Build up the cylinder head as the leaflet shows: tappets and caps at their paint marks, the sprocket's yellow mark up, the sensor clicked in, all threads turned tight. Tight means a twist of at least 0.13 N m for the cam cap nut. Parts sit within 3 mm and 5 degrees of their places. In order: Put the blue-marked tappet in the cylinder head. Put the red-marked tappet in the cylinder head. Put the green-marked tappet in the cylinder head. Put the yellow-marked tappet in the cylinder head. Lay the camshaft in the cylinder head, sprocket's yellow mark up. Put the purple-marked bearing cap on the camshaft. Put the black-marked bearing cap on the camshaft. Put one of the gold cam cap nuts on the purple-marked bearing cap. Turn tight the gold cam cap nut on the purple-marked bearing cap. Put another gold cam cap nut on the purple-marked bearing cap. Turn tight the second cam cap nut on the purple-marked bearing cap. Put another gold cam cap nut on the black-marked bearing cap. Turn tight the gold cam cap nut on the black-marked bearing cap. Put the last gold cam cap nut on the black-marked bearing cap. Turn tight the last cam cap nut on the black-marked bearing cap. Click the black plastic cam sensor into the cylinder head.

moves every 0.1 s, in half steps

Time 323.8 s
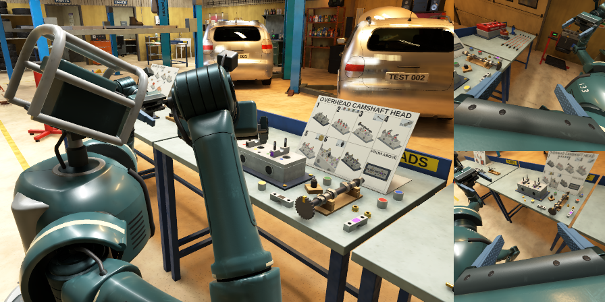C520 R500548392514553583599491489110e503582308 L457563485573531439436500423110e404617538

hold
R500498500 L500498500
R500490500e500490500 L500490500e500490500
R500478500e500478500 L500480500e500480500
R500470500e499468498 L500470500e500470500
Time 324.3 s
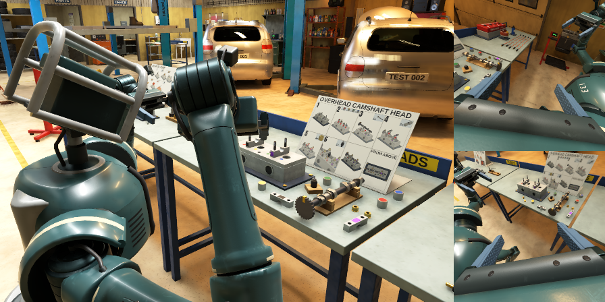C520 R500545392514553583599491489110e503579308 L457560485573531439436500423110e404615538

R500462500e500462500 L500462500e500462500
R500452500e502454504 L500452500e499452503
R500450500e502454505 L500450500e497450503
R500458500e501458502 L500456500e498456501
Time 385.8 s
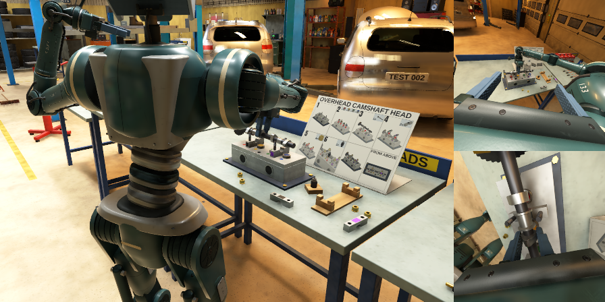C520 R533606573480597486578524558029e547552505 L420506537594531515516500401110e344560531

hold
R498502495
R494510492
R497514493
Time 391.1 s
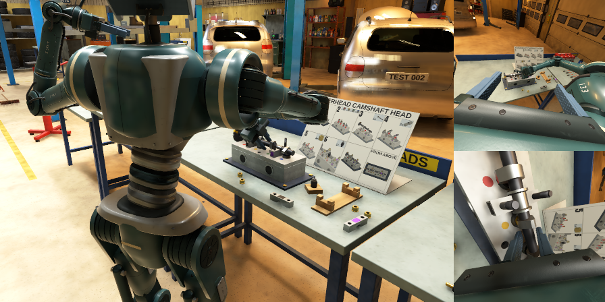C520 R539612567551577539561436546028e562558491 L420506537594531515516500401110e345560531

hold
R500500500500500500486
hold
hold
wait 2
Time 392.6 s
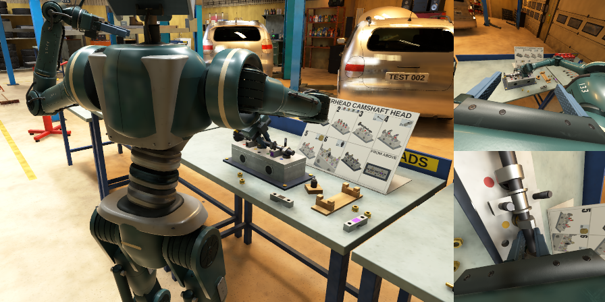C520 R539612567543584532567446551019e562557491 L420506537594531515516500401110e344560531

R497502499481500526500
R497500499481500526500
R497500499481500526500
R497500499481500526500
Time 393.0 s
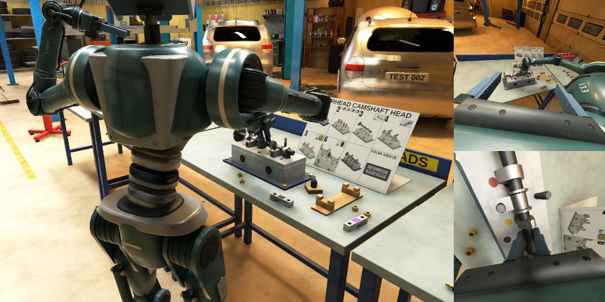C520 R538612567525595518576469558019e562556492 L420506537594531515516500401110e345560531

R497500499481500526500
R498500501480502524500
R498500501480502524500
R500500500480502524500
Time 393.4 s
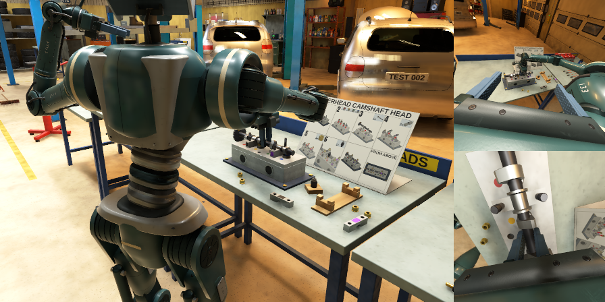C520 R538613567508600504579491561019e560556494 L420506537594531515516500401110e344560531

R500500500480502524500
R502498499480502524500
R503498501480502524500
R503498501485502520500
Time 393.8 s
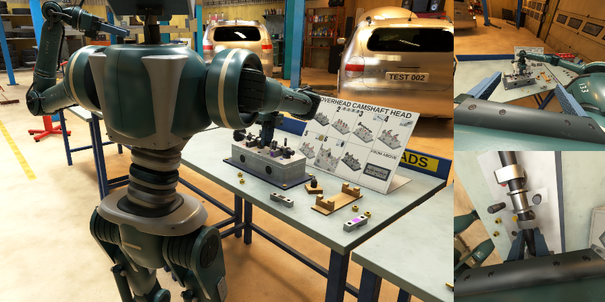C520 R537613566485598487578520560019e555556498 L420506537594531515516500401110e344560531

R503498501489502514500
R503498501494502507500
hold
hold
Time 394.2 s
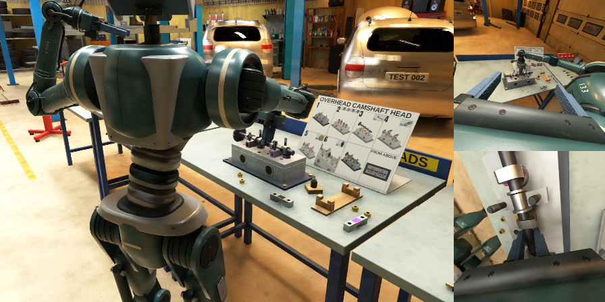C520 R537613566477596482576529558019e552556501 L420506537594531515516500401110e344560531

R503500503504502494500
R503500503507502490500
hold
hold
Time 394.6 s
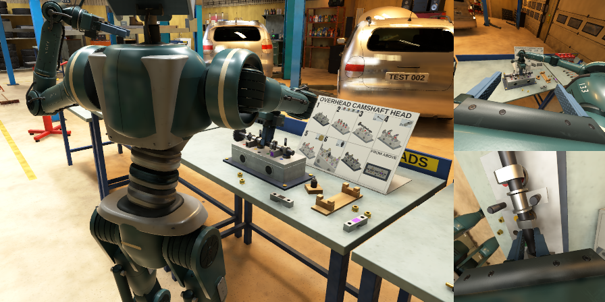C520 R537613566481597484577525559019e554556499 L420506537594531515516500401110e344560531

hold
R503500501501500497515
hold
hold
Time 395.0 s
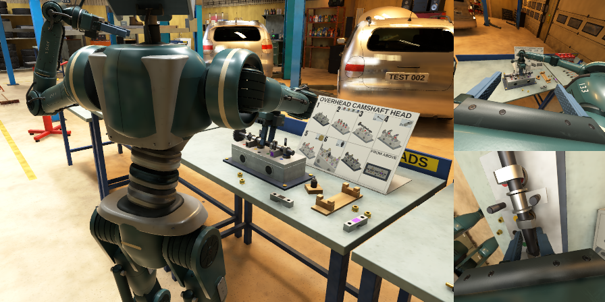C520 R537613566481597485577524559029e554556499 L420506537594531515516500401110e344560531

R503500501
R503488503
R507468506
R513442505500508496504
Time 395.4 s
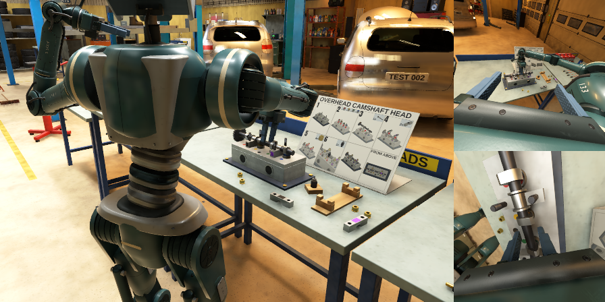C520 R538608567482597485578523558034e554554500 L420506537594531515516500401110e344560531

R522422499501522488500
R532428474502534486500
R543458439502536486500
R547488415501536488500
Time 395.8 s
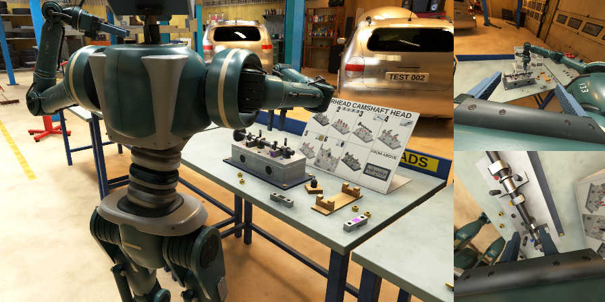C520 R546595559490599490591513538038e564549493 L420506537594531515516500401110e345560531

R545504405500536489500
R542512404500536491500e558520404
R542518402501536493500
R540522403501536493500
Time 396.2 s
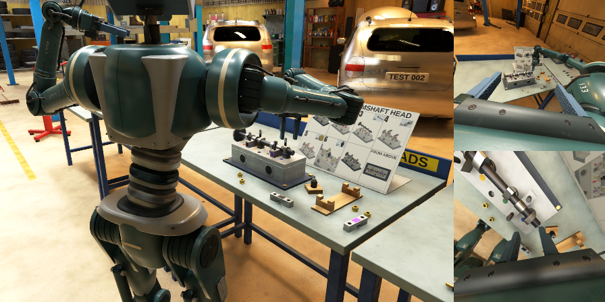C520 R556598538494600494599506512038e577552472 L420506537594531515516500401110e345560531

R538524404501536493500
R536526405501536493500
R536526405503536492500
R536524405503536492500
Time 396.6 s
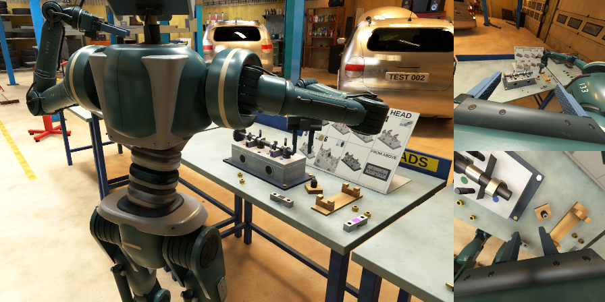C520 R564603517500600498599500485038e583552449 L420506537594531515516500401110e345560531

R534524406505536491500
R532526406507536490500
R532526406509536491500
R534526406509536491500
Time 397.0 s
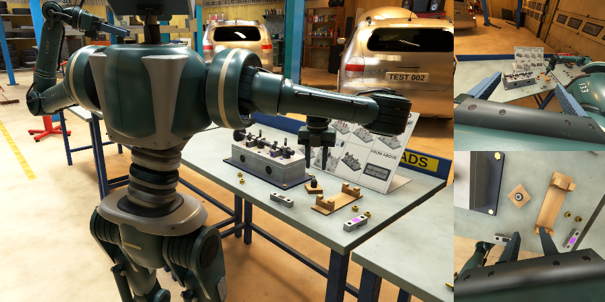C520 R572609497507600503591495458038e584545425 L420506537594531515516500401110e345560531

R532526406511536491500
R531526407513534490500
R530526405515534489500
R530526405517536488500
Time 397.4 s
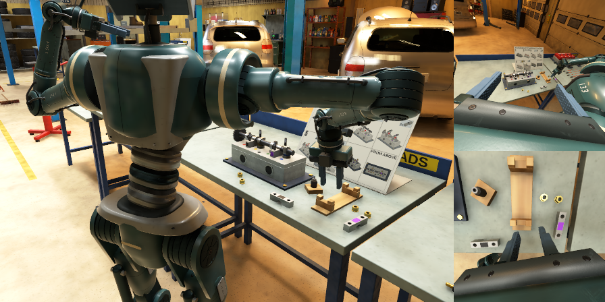C520 R578614479516598509578493438038e577531404 L420506537594531515516500401110e345560531

R531526407517536488500
R529524413517532490500e455444450
R525522423517528490500
R517524444515524493500
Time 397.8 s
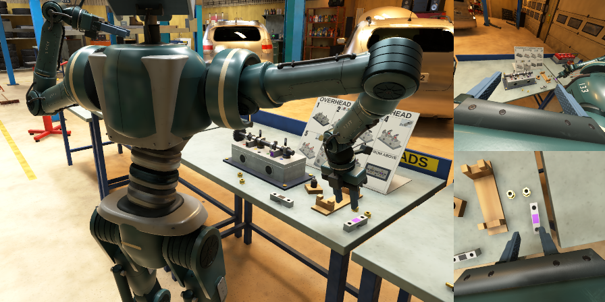C520 R585620458529594517559497419038e568518393 L420506537594531515516500401110e344560531

R508528470510518498500
R503524492504510500500
R502512499
hold
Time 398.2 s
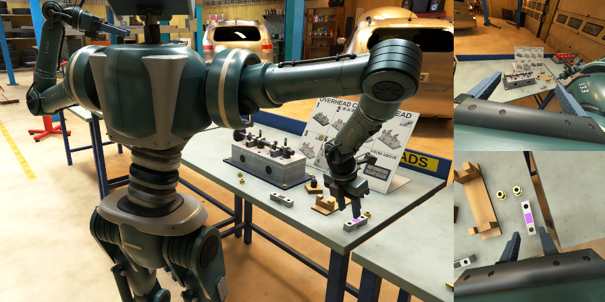C520 R586624456530594519554500416038e567519392 L420506537594531515516500401110e344560531

hold
hold
R509514505
R517528508
R519536507499498503500
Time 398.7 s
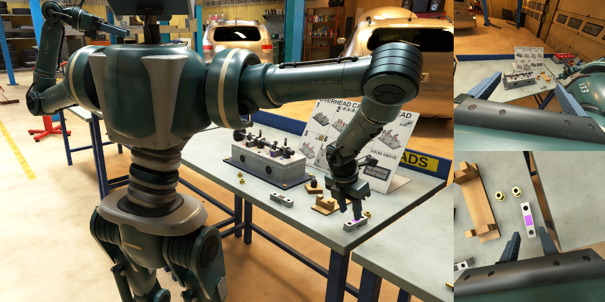C520 R588627457530594519554500416038e569521394 L420506537594531515516500401110e344560531

R516536506
R509532505
R503526501
R500514500
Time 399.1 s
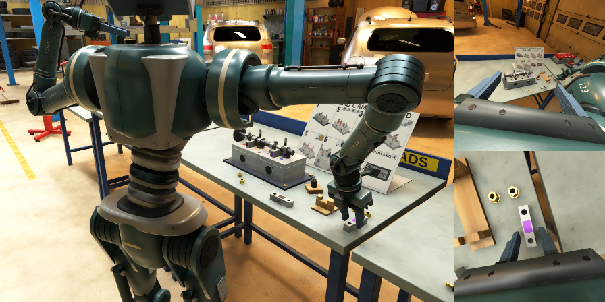C520 R590633458529594519555500416038e572525397 L420506537594531515516500401110e344560531

hold
hold
R500500500500500500471
hold
hold
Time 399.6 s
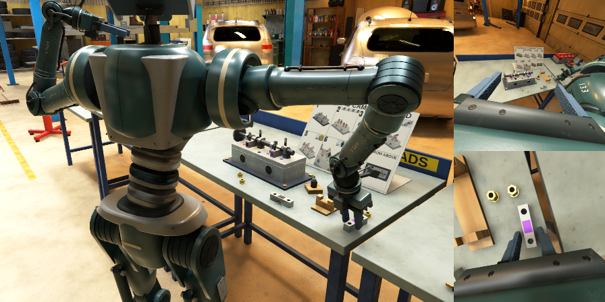C520 R590634458529594519555500416029e573526398 L420506537594531515516500401110e344560531

hold
hold
hold
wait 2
R500476504
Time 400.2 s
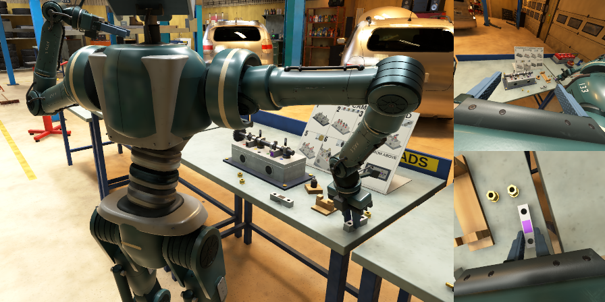C520 R590634458529594519555500416019e573526398 L420506537594531515516500401110e344560531

R498454516
R492450550500498500500
R488456585
R487462602499498498500
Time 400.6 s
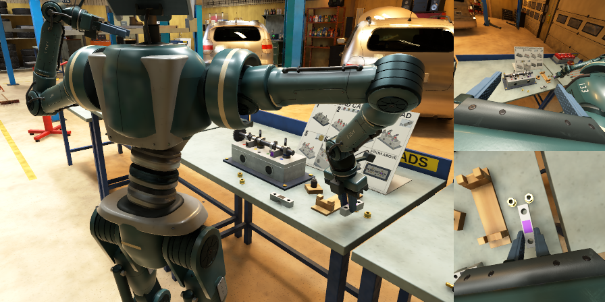C520 R588625468528594519555500417019e573526398 L420506537594531515516500401110e344560531

R485464603499498498500
R483464604500496500500
R481462605
R476462603500498500500
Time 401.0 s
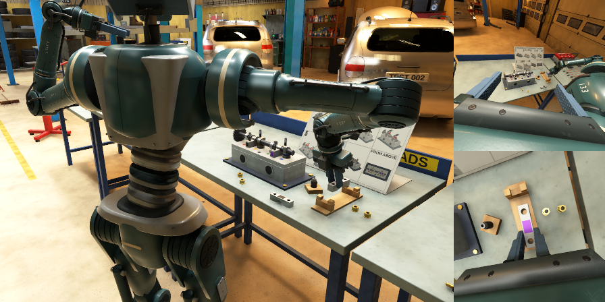C520 R584617491528594519556500417019e580537411 L420506537594531515516500401110e344560531

R471464601499498498500
R465464597501496497500
R458462596e514532595
R452462592500498500500
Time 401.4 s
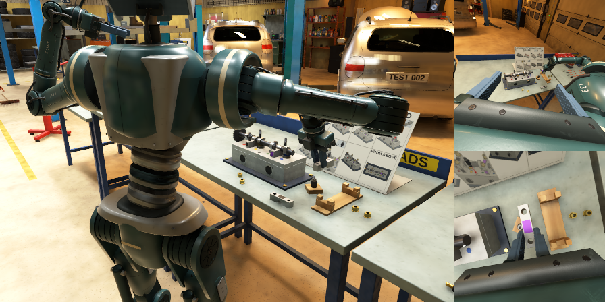C520 R576609512528594519558500418019e584547430 L420506537594531515516500401110e344560531

R445462588
R439464584500498500500
R434462582502498499500
R433464581502498499500
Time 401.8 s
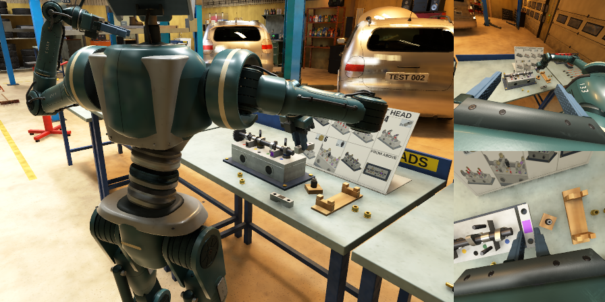C520 R563600531527594519559499419019e583552453 L420506537594531515516500401110e344560531

R432464579502498499500
R436466573500498500500
R445472564500498500500
R462492543
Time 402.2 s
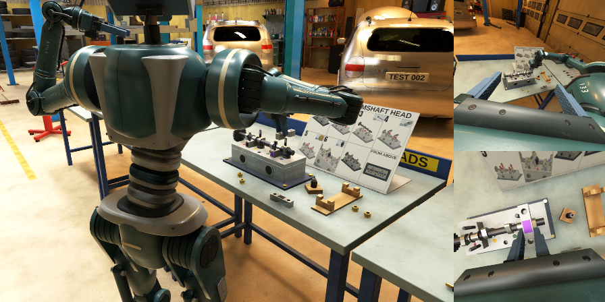C520 R550594545527594519560499420019e576552474 L420506537594531515516500401110e344560531

R481508522502498499500
R494510507
hold
hold
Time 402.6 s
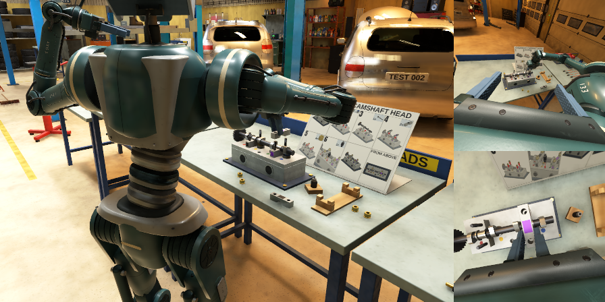C520 R547595549527594520560500420019e574553477 L420506537594531515516500401110e344560531

hold
R500502500
R500508500
R500510500
R500510500
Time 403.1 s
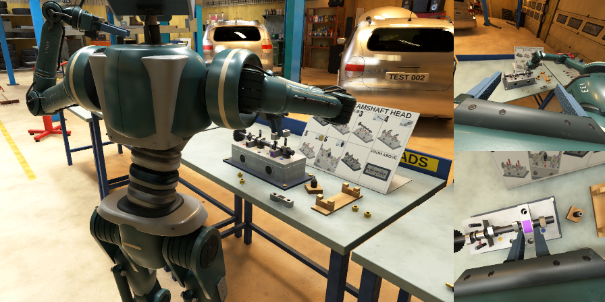C520 R547596549527594520560500420019e574554477 L420506537594531515516500401110e344560531

R500510500
R500512500
R501512502
R502510499
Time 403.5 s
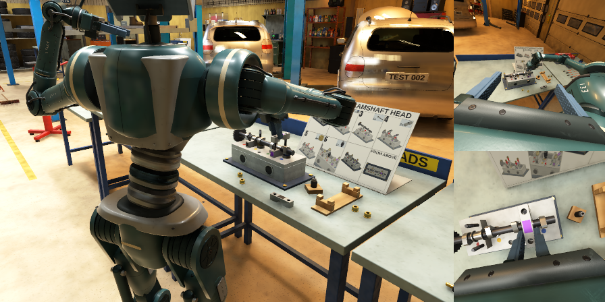C520 R547599549527594520560500420019e574555476 L420506537594531515516500401110e344560531

R500510500
R500510500
R498512501
R500512500
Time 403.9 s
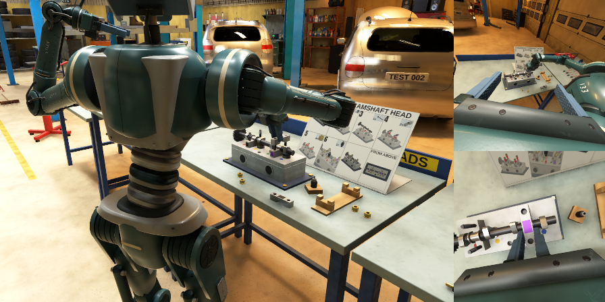C520 R547601549527594520560500420019e574556476 L420506537594531515516500401110e344560531

R500510500
R500510500
R500510500
R499510498
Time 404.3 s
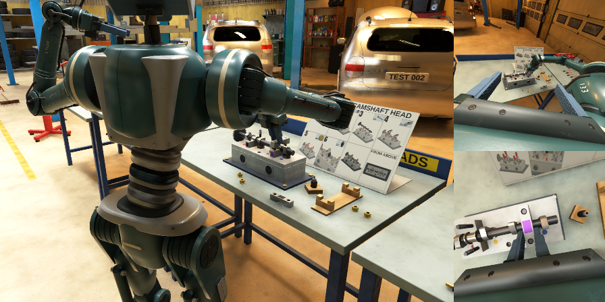C520 R547603550527594520560500420019e574557476 L420506537594531515516500401110e344560531

R499512498
R500512500
R500512500
R500510500
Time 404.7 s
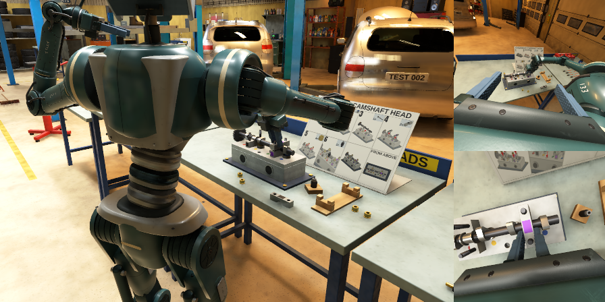C520 R547606549527594520560500420019e573558475 L420506537594531515516500401110e344560531

R500506500
hold
hold
R500500500
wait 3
R500500500500500500510
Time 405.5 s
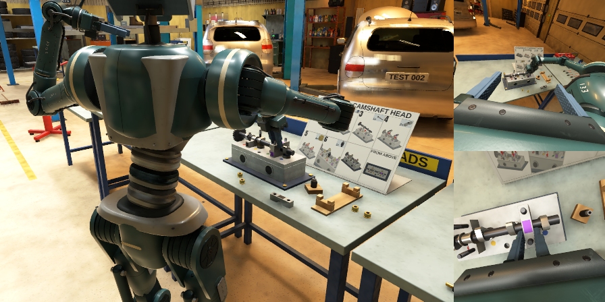C520 R547606549527594520560500420019e573558475 L420506537594531515516500401110e344560531

R500500500500500500506
hold
hold
R500494500
R500474500
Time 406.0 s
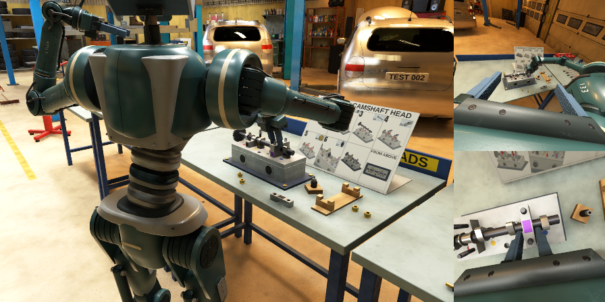C520 R547606549527594520560500420025e573558475 L420506537594531515516500401110e344560531

R501460493500494500512
R501464473498482501500
R500474456498470501500
R502486451498464501500
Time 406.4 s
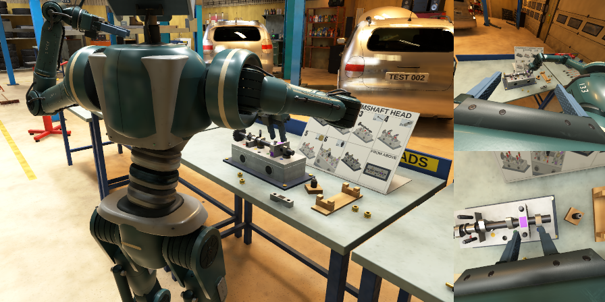C520 R547599544524594523570499429037e577555470 L420506537594531515516500401110e344560531

R502496451496464502500
R499502450496464502500
R499502450498464501500
R499504450498464501500
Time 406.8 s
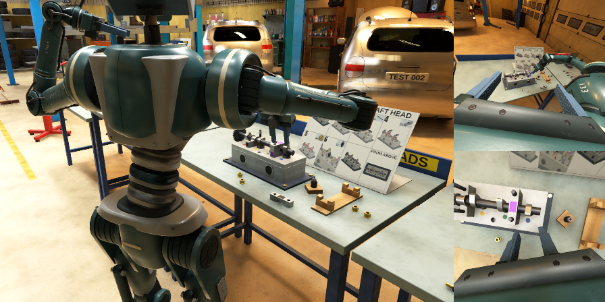C520 R547598534517595527587499450037e582552458 L420506537594531515516500401110e344560531

R500506452498464501500
R499510454496464502500
R499514454496464502500
R499516454498466501500
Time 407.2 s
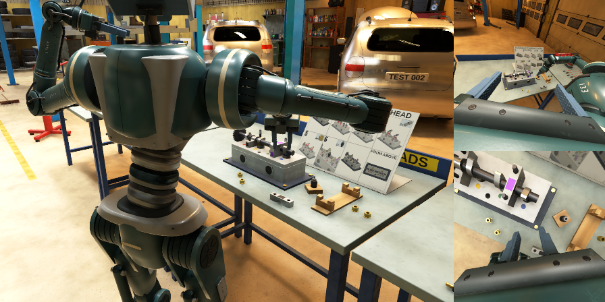C520 R547600525510595529596498473037e584550445 L420506537594531515516500401110e344560531

R499516454498466501500
R499520454498464501500
R500522456498464501500
R501524458498464501500
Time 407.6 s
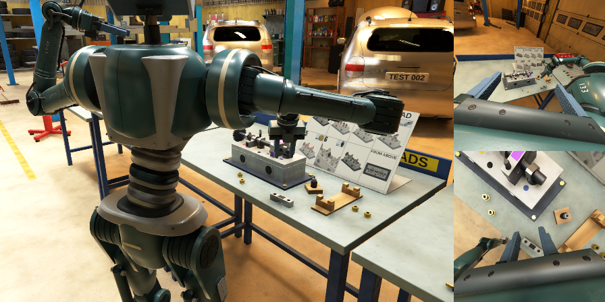C520 R547604513501596529600498503037e584547432 L420506537594531515516500401110e344560531

R501526458498464501500
R498528457498464501500
R499530459498464501500
R500530461498464501500
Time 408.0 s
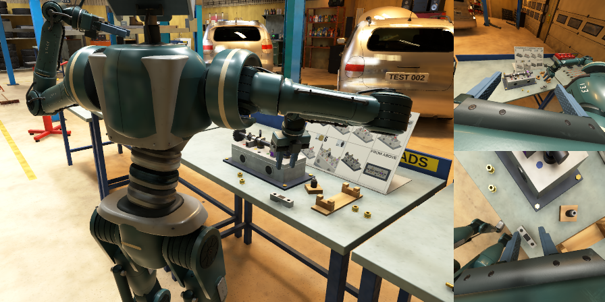C520 R547611504493596527595499530037e583544423 L420506537594531515516500401110e344560531

R501530458498464501500
R501530458498466501500
R502530460498466501500
R501530462498468501500
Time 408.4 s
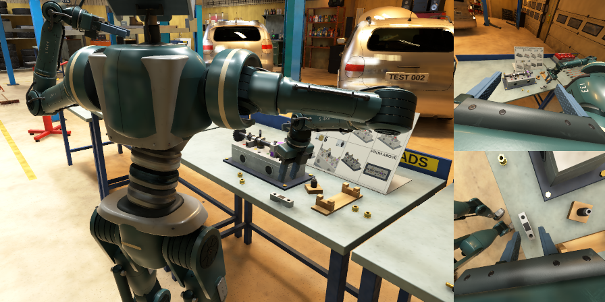C520 R547616496487596523586500551037e582542416 L420506537594531515516500401110e344560531

R499530470498474501500
R499530483498484501500
R501526493500494500500
R501516497500498500500
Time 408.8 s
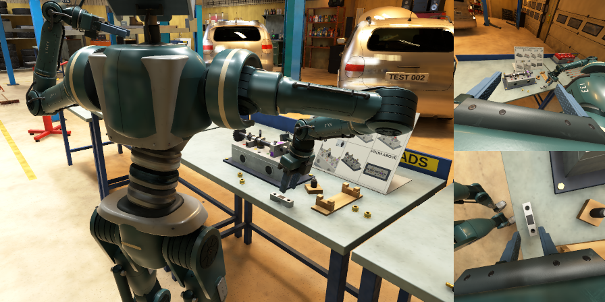C520 R547624491483597520576501564037e581542415 L420506537594531515516500401110e344560531

hold
hold
R499512507
R498528514501498497500
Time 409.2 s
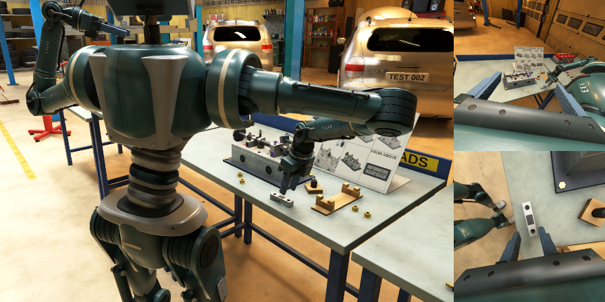C520 R547625491483597519576501565037e582543416 L420506537594531515516500401110e344560531

R498536514
R498534510
R498530505
R499524503
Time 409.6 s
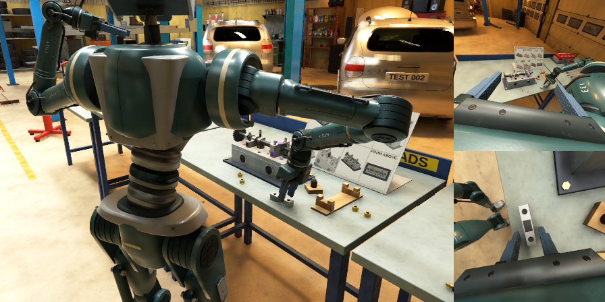C520 R547633494483597520576500565037e582547420 L420506537594531515516500401110e344560531

hold
R500504500
hold
R500500500500500500472
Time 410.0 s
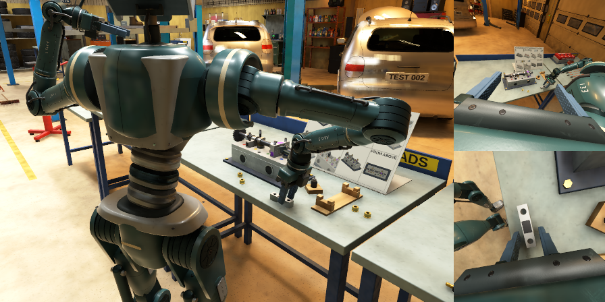C520 R547635494484597520576500565037e582548420 L420506537594531515516500401110e344560531

hold
hold
hold
hold
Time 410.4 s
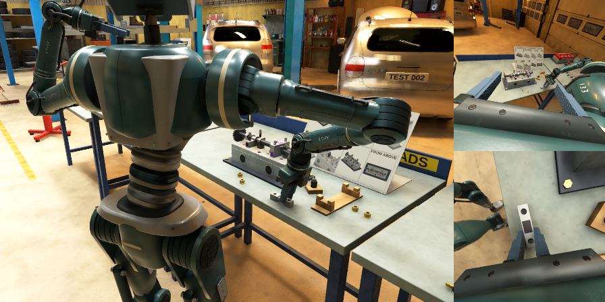C520 R547635494483597520576500565019e582548420 L420506537594531515516500401110e344560531

hold
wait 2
R500478500499508503500
R498452501497518503500
R496424506495526504500
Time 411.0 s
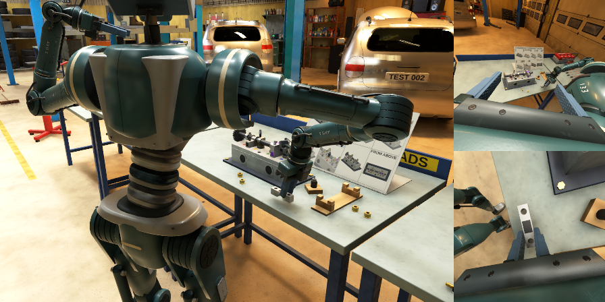C520 R547628494484597520581502558019e582546419 L420506537594531515516500401110e344560531

R492408512494534505500
R484404523493538503500
R474410536492540501500e510500537
R467422552492540501500e515512568
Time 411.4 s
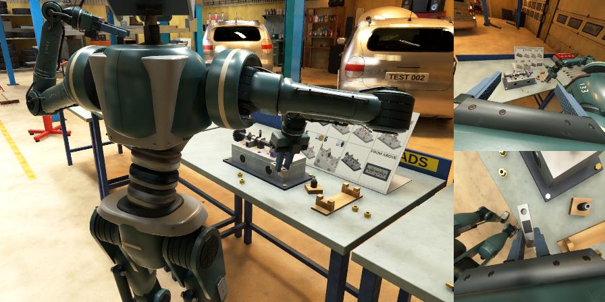C520 R542607500487597519594506532019e583543421 L420506537594531515516500401110e344560531

R461432564493540499500e516520594
R455444571494540496500
R453454576496542495500
R454460582498542495500
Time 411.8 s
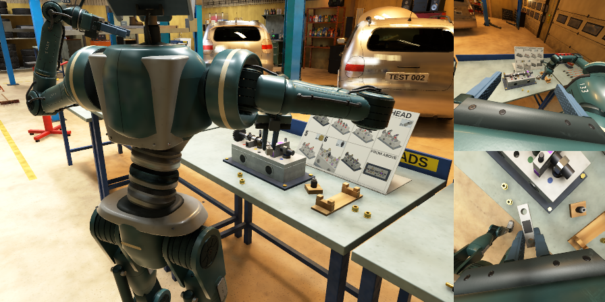C520 R534596514494598518600505506019e585548445 L420506537594531515516500401110e344560531

R458464587498542495500
R465468593500542496500
R471474596502542495500
R479482599502542495500
